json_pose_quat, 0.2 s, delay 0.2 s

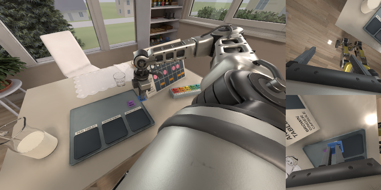R 345 -329 851, 1 0 -100, -90 44 0, 13. L 221 337 1107, 0 0 -100, 0 -100 0, 110. Base. Head -48 46. Camera 94 -60 1233, 47 -52 -72, -74 -67 0
{"right": {"position": [0.345, -0.329, 0.851], "rotation": [0.003, -0.531, 0.847, 0.000], "gripper": 0.013}, "left": {"position": [0.221, 0.337, 1.107], "rotation": [0.001, 1.000, 0.000, 0.000], "gripper": 0.110}, "base": [0.000, 0.000, 0.000], "head": [-0.839, 0.800]}

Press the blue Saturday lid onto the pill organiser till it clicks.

{"right": {"position": [0.291, -0.418, 0.851], "rotation": [0.001, -0.518, 0.856, 0.000], "gripper": 0.011}, "left": {"rotation": [0.000, 1.000, 0.000, 0.001]}}
